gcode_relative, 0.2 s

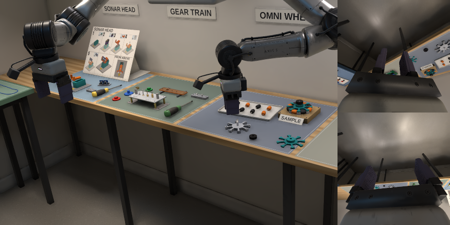R 630 -55 1204, 0 0 -100, 0 -100 0, 94. L 244 289 1069, 0 0 -100, -79 -62 0, 34. Base. Camera 1293 938 1600, -69 -60 -39, -61 78 -11

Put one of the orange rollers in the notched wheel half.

T2 G91 G1 X-33.4 Y-9.4 Z-10.8 A0.1 B-0.2 C-7.9 S33.8
